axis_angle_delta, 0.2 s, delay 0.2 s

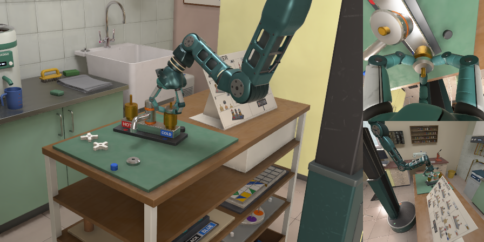R 504 -10 110, -1 0 -100, -69 -72 1, 36, tips 0 -28 137, 23 13 136, -21 12 134. Base. Camera -417 900 568, 65 -68 -35, -71 -70 4

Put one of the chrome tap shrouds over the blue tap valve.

position: -0.1 0.0 1.3; rotation: -0.22 -0.98 0.01 0.3; gripper: 4.1; thumb: 0.0 -0.3 -0.1; index: 0.2 0.1 -0.1; middle: -0.2 0.1 0.0
base: 0.0 0.0 0.0
